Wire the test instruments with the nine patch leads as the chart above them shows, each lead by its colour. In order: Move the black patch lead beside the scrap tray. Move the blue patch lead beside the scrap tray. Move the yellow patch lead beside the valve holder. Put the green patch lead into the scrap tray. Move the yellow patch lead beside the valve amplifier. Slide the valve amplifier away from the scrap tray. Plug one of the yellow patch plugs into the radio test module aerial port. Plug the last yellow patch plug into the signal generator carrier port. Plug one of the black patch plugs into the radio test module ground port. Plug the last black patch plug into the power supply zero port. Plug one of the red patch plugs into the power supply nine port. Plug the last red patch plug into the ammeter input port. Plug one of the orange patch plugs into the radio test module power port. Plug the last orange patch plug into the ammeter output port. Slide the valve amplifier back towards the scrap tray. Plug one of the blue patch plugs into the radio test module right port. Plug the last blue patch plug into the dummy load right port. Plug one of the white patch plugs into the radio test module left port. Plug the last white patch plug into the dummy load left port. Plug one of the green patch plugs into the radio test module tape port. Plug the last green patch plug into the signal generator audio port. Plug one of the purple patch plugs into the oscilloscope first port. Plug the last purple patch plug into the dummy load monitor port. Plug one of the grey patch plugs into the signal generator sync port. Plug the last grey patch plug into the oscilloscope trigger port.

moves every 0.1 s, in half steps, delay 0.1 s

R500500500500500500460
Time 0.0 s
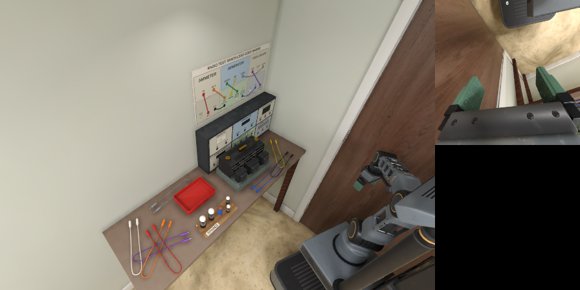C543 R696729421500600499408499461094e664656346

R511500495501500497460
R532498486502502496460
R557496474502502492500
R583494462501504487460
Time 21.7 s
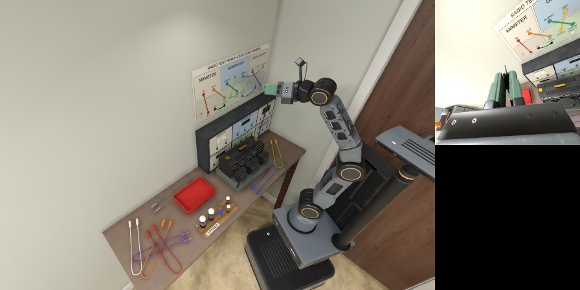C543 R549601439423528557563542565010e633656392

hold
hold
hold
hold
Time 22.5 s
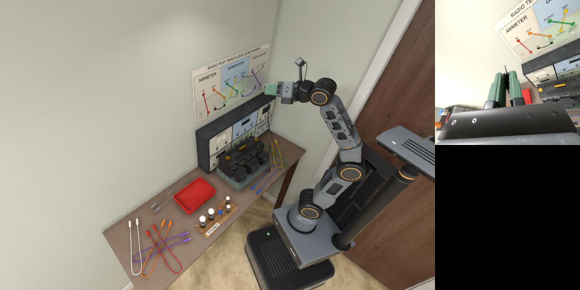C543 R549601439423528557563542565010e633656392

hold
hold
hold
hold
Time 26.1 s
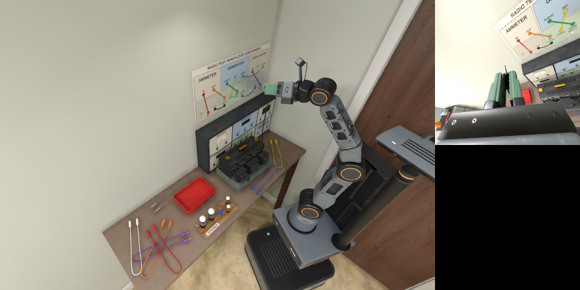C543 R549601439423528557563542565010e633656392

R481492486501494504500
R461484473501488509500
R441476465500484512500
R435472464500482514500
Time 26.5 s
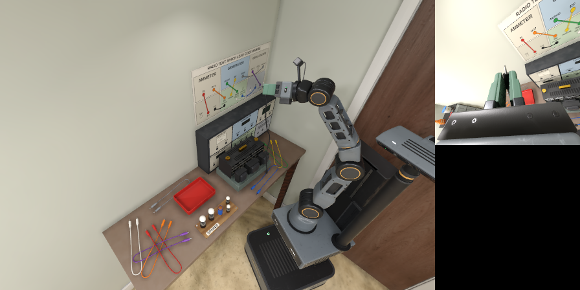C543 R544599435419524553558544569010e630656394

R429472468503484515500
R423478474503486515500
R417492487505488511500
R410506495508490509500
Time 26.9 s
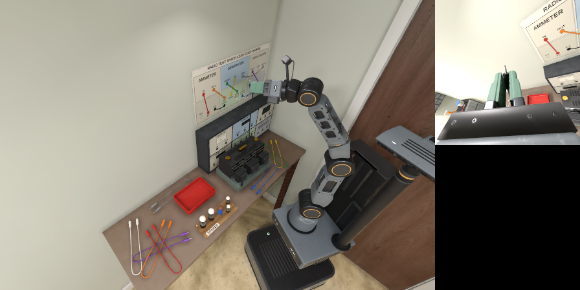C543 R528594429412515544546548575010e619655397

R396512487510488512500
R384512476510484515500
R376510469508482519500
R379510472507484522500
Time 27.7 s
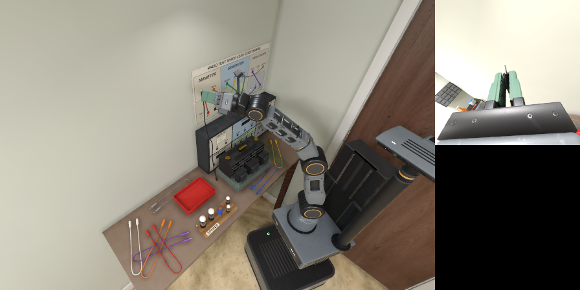C543 R485600423405492529522545586010e597659400

R450536526506500506500
R452534525504500507500
R461528516504498507500
R473518513503498508500
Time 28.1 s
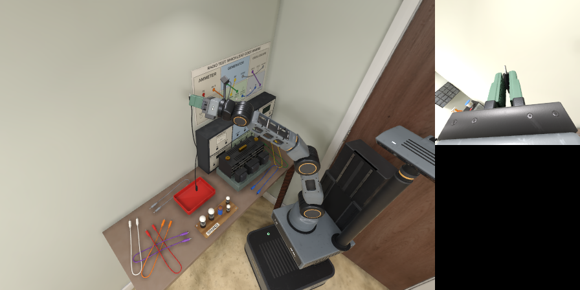C543 R474608428405487528520542588010e592660402

R486508507
hold
hold
hold
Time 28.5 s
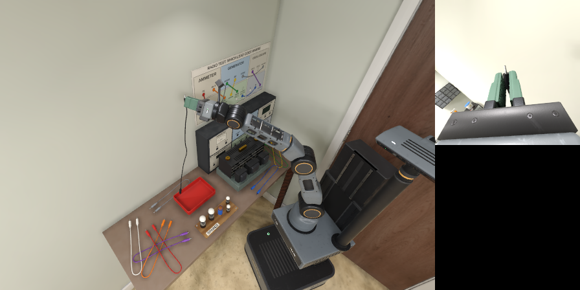C543 R472610430405484527518542589010e591661402

hold
hold
hold
hold
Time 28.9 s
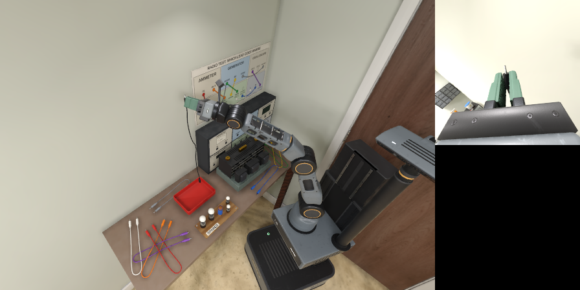C543 R472610430405484527518542589010e591661402

hold
hold
hold
hold
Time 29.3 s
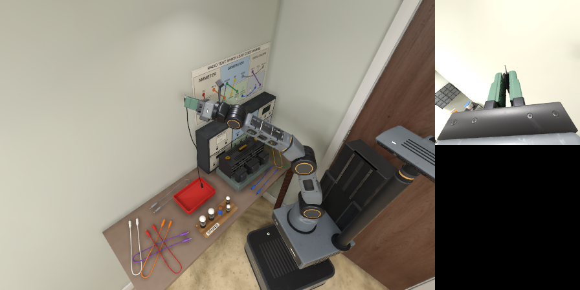C543 R472610430405484527518542589010e591661402

hold
hold
hold
hold
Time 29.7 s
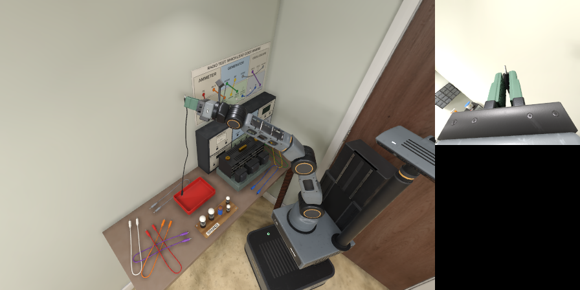C543 R472610430405484527518542589010e591661402

hold
hold
hold
hold
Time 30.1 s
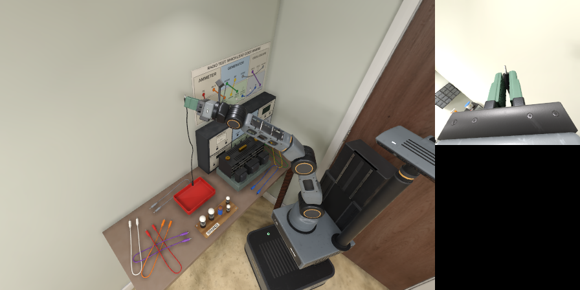C543 R472610430405484527518542589010e591661402

hold
hold
hold
hold
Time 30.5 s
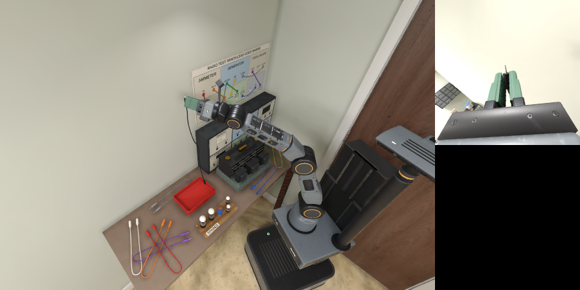C543 R472610430405484527518542589010e591661402

hold
hold
hold
hold
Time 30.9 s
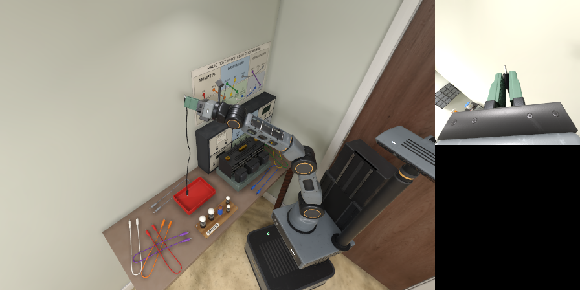C543 R472610430405484527518542589010e591661402

hold
hold
hold
hold
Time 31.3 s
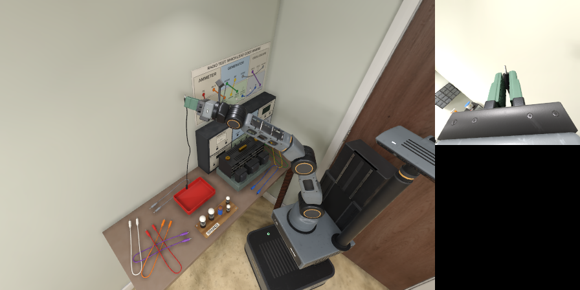C543 R472610430405484527518542589010e591661402

hold
hold
hold
hold
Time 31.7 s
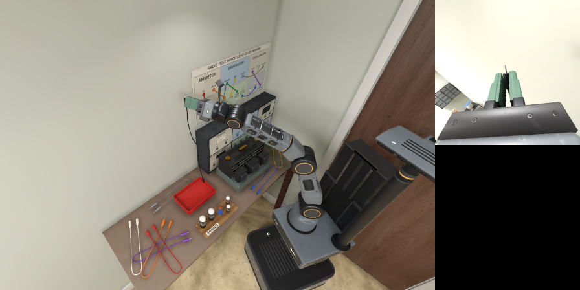C543 R472610430405484527518542589010e591661402

hold
hold
hold
R500514500499502491500
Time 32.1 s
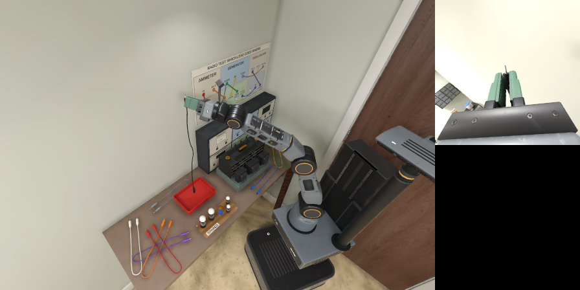C543 R472610430405484527518542589010e591661402

R500530500500504481500
R498542501498504475500
R498546501498504472500
R496550501498504472500
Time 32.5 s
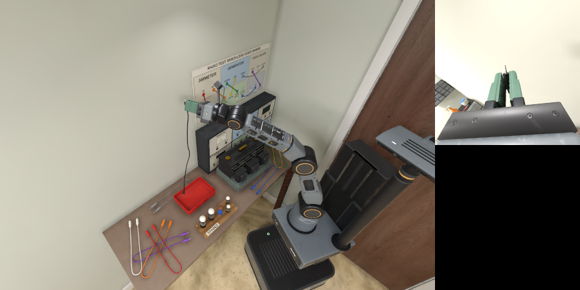C543 R472615430404495529525540588010e591661402

R497554499498506472500
R498560501498504472500
R499562503500504471500
R503562505501504473500
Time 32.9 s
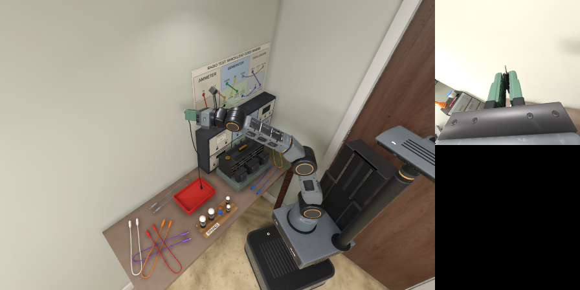C543 R471626430406514532535535587010e591661402

R508562504502504474500
R519562507503502476500
R530566509502502474500
R550578515505502471500
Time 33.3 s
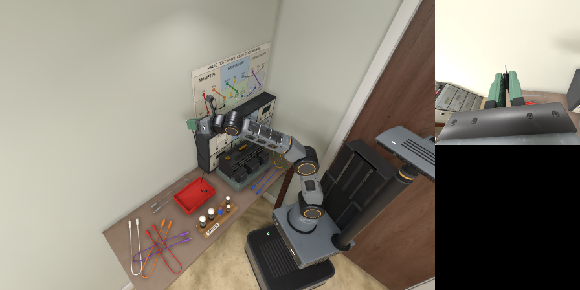C543 R473639431411531534543527586010e594660401

R570594519507504464500
R589602518510504460500
R595604514507502457500
R598608507504500452500
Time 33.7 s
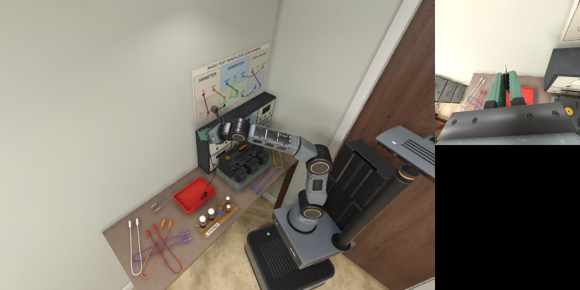C543 R487658434422549538549511586010e606656399

R595612499499500448500
R588618488493500445500
R575622479488500446500
R555630478482498447500
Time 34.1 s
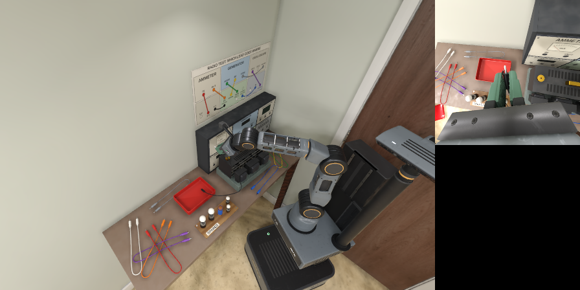C543 R509685433447577537549492587010e618655397

R532634484479498449500
R498634501479498457500
R464626519484498468500
R437618525493494476500
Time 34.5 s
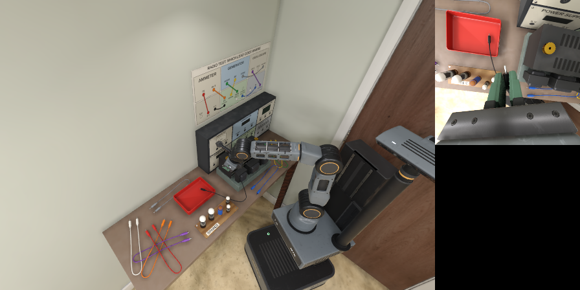C543 R514708431472593526545489588010e611656399

R424610526502492482500
R429604542512496485500
R444604561518506491500
R469598569518514502500
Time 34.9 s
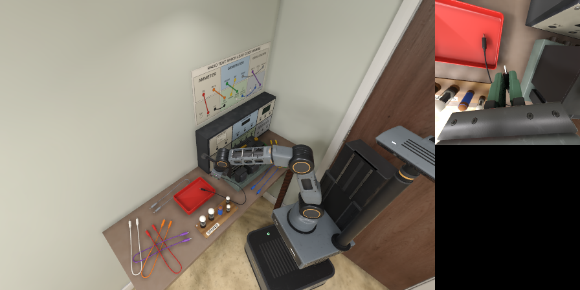C543 R500735439488596526540480589010e583665407

R489588563513516513500
R497570543507510517500
R497550521501504516500
R497524507500500512500
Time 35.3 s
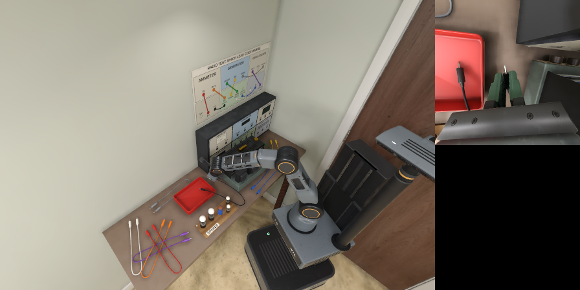C543 R497752450486593534549477584010e578669410

hold
hold
hold
hold
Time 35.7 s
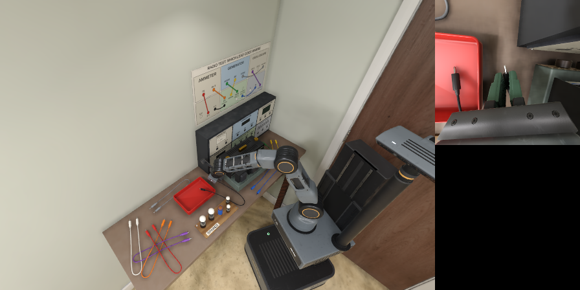C543 R497755451481592534550479584010e578669410

R500504500
R500510500
R500512500
R500512500
R500512500
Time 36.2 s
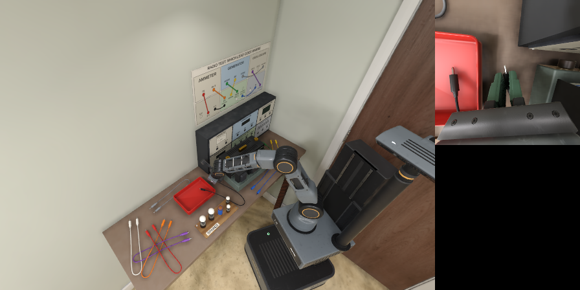C543 R497757451481592534550479584010e577669411

R500512500
R500510500
R500510500
R500512500
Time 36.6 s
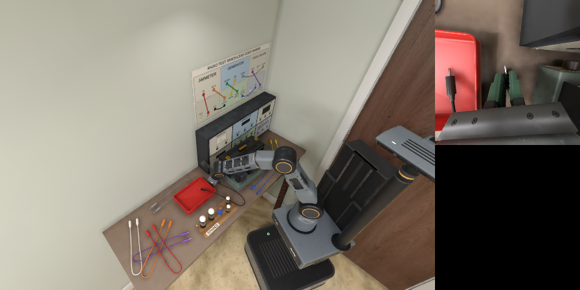C543 R497759451481592534550479584010e576670411

R500512500
R500500500500500500510
hold
hold
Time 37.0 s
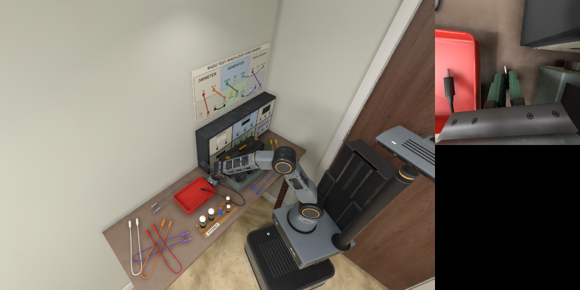C543 R497760451481592534550479584010e576670411

hold
hold
hold
hold
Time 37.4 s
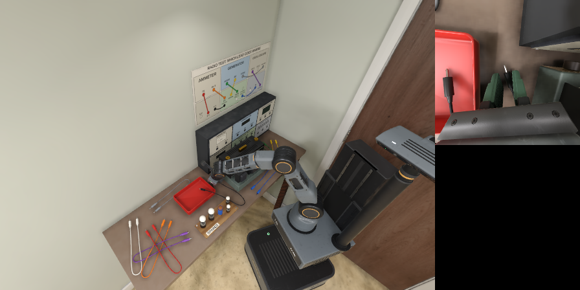C543 R497759451481592534550479584020e576670411

hold
R499480498507502493504
R501456494513502484500
R505426482516506480500
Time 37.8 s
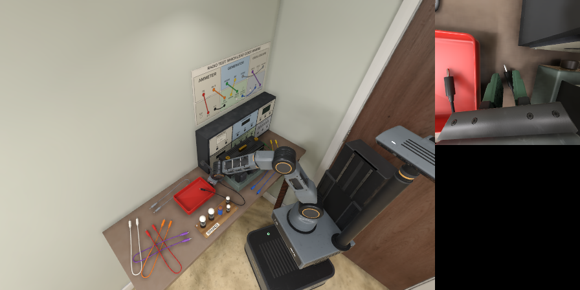C543 R497755450486591539549472583020e576670410

R514410467513510480500
R529400442506516484500
R549402425495520489500
R575410424484522494500
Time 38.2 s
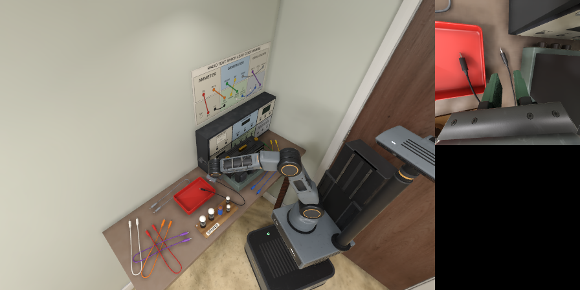C543 R503735439501590543554463576024e582665404

R596424435476522497500
R616438455473524499500
R631452474468528499500
R638470495468532499500
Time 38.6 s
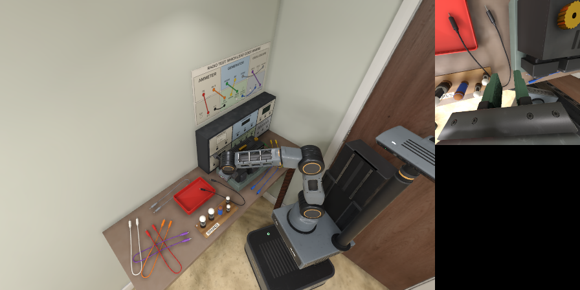C543 R522723429507596528564474572024e597659401

R639486511469534501500
R641500525471538500500
R636510535473542499500
R631520543476548497500
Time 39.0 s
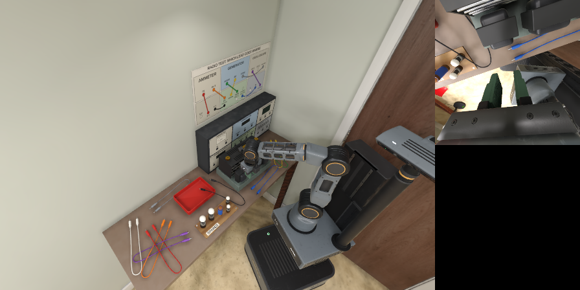C543 R554721433510599503583490555024e624655395

R628528550479552497500
R620534551480554499500
R615540554483558499500
R607542554485560503500
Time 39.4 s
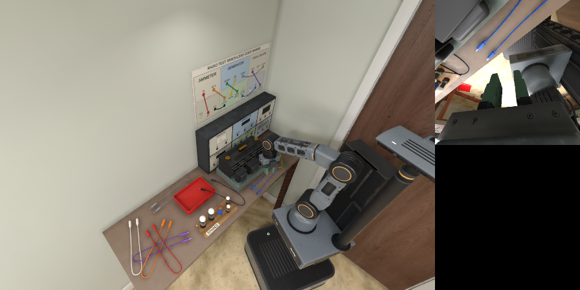C543 R579727443508598484598495520024e627656388

R598544555486562504500
R584546555487562506500
R569550558486564507500
R551552562488564510500
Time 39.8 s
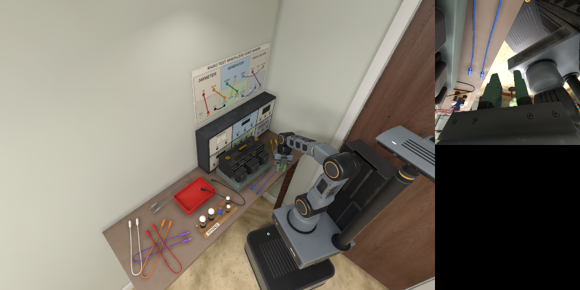C543 R597736454493596473597500476024e621655393

R532556567489564512500
R505562569492562510500
R482568567494556506500
R475562550497542499500
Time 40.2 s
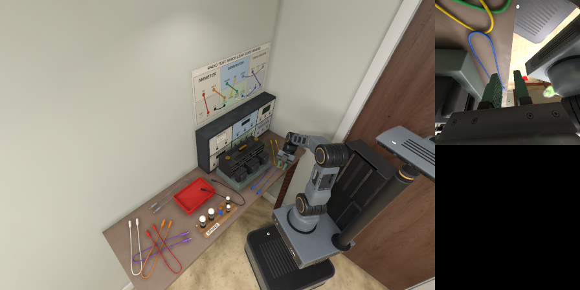C543 R599749468475593473578503437024e619656410

R481550529500526493500
R489528512502514492500
hold
hold
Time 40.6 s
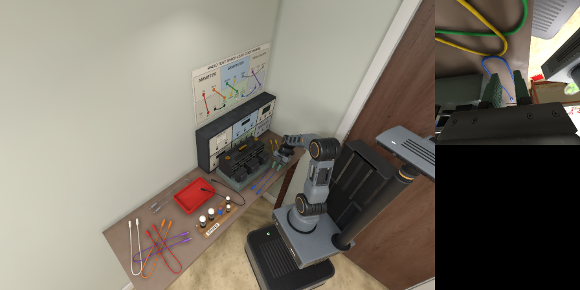C543 R596755472475594476570500428024e617658416

hold
R500504500500500500494
R502508499
R502510499
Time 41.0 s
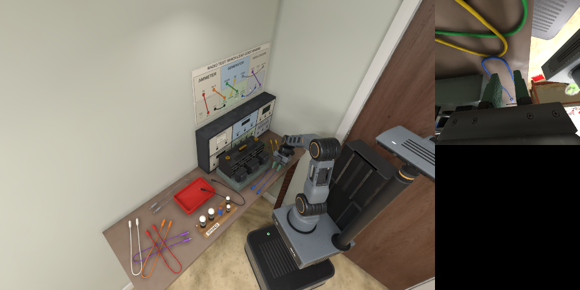C543 R596756472475594476570500428021e617658416

R503512501
R501512502
R500512500
R500510500
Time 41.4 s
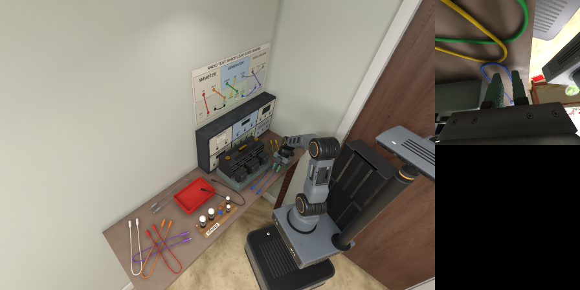C543 R596759472475594476569500428018e617658418

R500512500
R500512500
R500512500
R500500500
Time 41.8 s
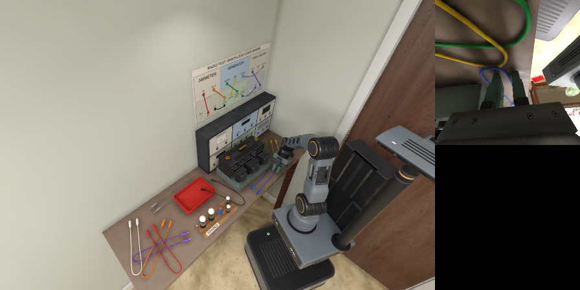C543 R596760472475594476569500428018e617658419

hold
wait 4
R499500498500500500482
hold
hold
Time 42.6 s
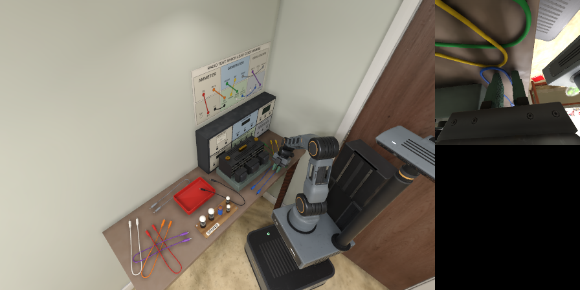C543 R596760472476594476570500428018e617658419

hold
hold
hold
hold
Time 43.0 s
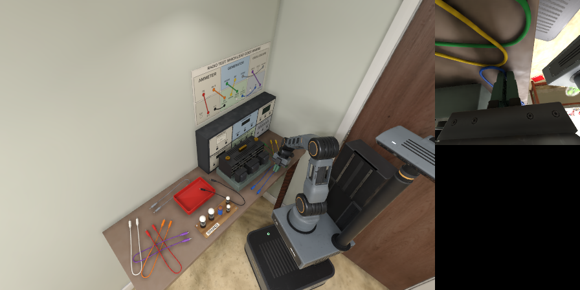C543 R596760472475594476570500428002e617658419

hold
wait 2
R501482494501504509500
R500460486501508516500
R491442472498506518500
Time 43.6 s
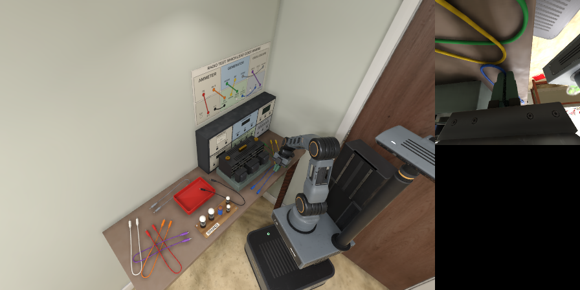C543 R596758471471593477568503427002e617658418

R477434465495500515500
R457428464493496512500
R444422465495494511500
R436404461495492515500
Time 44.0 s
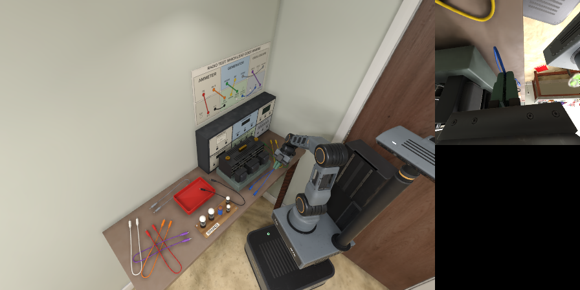C543 R589741463462589474568508427002e619655403

R435386449495492522500
R430374438493488519500
R422366432493484512500
R412360429497480507500
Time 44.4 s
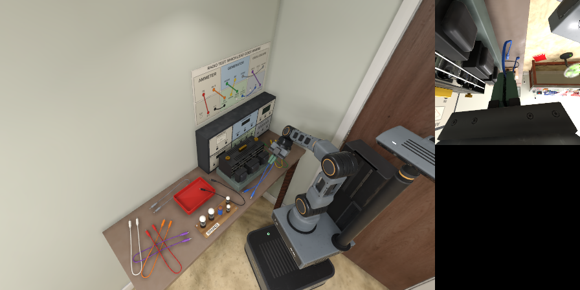C543 R574716452455583468572514432002e623656389

R409360431501480504500
R405368436503482505500
R398374440504484507500
R392384445508488509500
